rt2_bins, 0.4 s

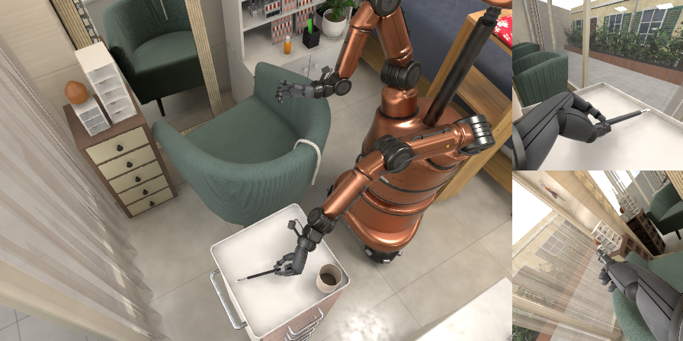R 498 -253 1049, 93 36 12, 38 -88 -28, 0, tips 54 80 67, 19 67 88, 4 71 94, -11 66 89. L 788 192 812, 75 -29 -59, -36 -93 0, 0, tips 13 -30 104, 13 -47 106, 6 -38 53, -8 -36 47. Camera 1000 491 1971, -25 -49 -84, -87 49 -3

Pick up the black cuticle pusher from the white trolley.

0 146 163 107 146 156 140 255 128 128 128 128 128 128 128 128 128 128 128 128 109 115 141 106 130 126 255 128 128 128 128 128 128 128 128 128 128 128 128
